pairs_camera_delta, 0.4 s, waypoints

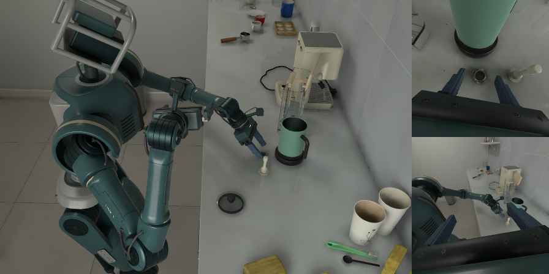R -46 -74 1020, 20 -32 92, 97 -3 -23, 110. L 208 45 1491, 60 72 34, -29 59 -75, 64. Base. Camera 986, 1 -79 -62

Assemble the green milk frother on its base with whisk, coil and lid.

R: position x=+0 y=+0 z=+0 | L: position x=+10 y=+13 z=+5 rotation rx=-0.1 ry=+0.0 rz=+0.0 grip=-54 | base forward=+0 left=+0 turn_left=+0.0
